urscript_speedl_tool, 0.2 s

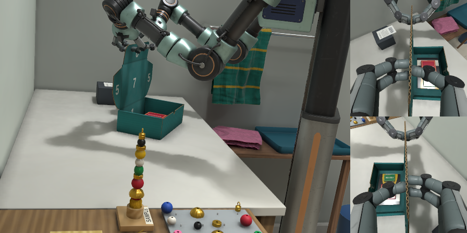R -97 197 1604, -31 66 -68, -94 -12 31, 0, tips 0 -10 129, 12 5 130, -12 5 130. L -130 196 1501, 15 66 73, 94 12 -30, 0, tips 0 10 129, 12 -5 130, -12 -5 130. Base. Camera 1270, 3 27 96, 99 -11 0

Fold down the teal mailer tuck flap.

speedl(in_tool([-0.006, -0.041, 0.000, -0.66, 0.01, -0.79]), a=5) # right
rq_move(255) # right
set_thumb([0.000, 0.000, 0.000]) # right
set_index([0.000, 0.000, 0.000]) # right
set_middle([0.000, 0.000, 0.000]) # right
speedl(in_tool([-0.003, 0.040, 0.002, 0.69, 0.02, 0.76]), a=5) # left
rq_move(255) # left
set_thumb([0.000, 0.000, 0.000]) # left
set_index([0.000, 0.000, 0.000]) # left
set_middle([0.000, 0.000, 0.000]) # left
set_base([0.000, 0.000, 0.00])
